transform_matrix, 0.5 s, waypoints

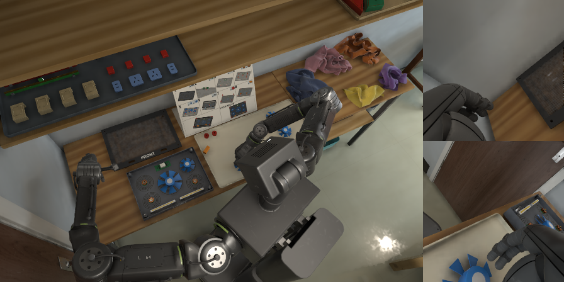R 292 -247 41, 0 3 -100, 5 100 3, 49, tips 13 8 105, 20 70 106, 5 68 105, -8 34 55, -18 33 50. L 599 277 284, 0 0 -100, -97 26 0, 81, tips 13 10 103, 18 -89 104, 3 -90 105, -11 -90 102, -24 -88 86. Base. Camera 11 319 1362, 31 -36 -88, -71 -71 4
right matrix: -0.999 0.054 0.001 0.292 0.054 0.998 0.033 -0.247 0.000 0.033 -0.999 0.041; gripper: 0.049; thumb: 0.013 0.008 0.105; index: 0.020 0.070 0.106; middle: 0.005 0.068 0.105; ring: -0.008 0.034 0.055; little: -0.018 0.033 0.050
left matrix: -0.259 -0.966 0.004 0.599 -0.966 0.259 -0.002 0.277 0.001 -0.004 -1.000 0.284; gripper: 0.081; thumb: 0.013 0.010 0.103; index: 0.018 -0.089 0.104; middle: 0.003 -0.090 0.105; ring: -0.011 -0.090 0.102; little: -0.024 -0.088 0.086
base: 0.000 0.000 0.000

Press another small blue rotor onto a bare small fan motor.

right matrix: -0.998 0.062 0.004 0.288 0.062 0.997 0.039 -0.243 -0.002 0.040 -0.999 0.023; gripper: 0.043; thumb: 0.013 0.011 0.104; index: 0.020 0.068 0.105; ring: -0.009 0.034 0.055; little: -0.018 0.033 0.049
left matrix: -0.259 -0.966 0.004 0.599 -0.966 0.259 -0.002 0.278 0.001 -0.004 -1.000 0.284
